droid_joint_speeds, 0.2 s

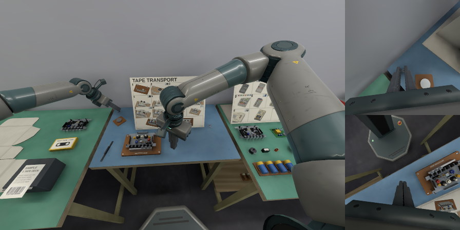R joints 102 19 -103 128 -86 76 -35, 417 -30 84, -1 -1 -100, 61 79 -1, 1. L joints 92 51 -104 85 -86 49 -5, 754 328 39, 37 -28 -88, -61 -79 0, 13. Torso joints 628. Base. Camera 138 -4 557, 71 -5 -70, -7 -100 0

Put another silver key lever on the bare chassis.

[-0.04, -0.57, 0.08, -0.57, 0.13, 0.02, 1.25, 1.00, 0.00, 0.00, 0.00, 0.00, 0.00, 0.00, 0.00, 0.90, 0.001, 0.000, 0.000, 0.00]
